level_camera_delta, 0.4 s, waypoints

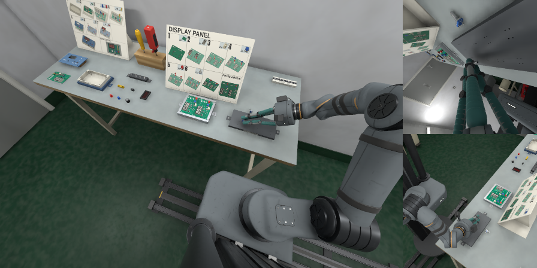R 210 586 389, -78 59 22, 57 81 -16, 16. Base. Camera 635, 0 88 47, 100 0 0

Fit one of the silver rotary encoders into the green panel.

R484488500485503456496 B500500500
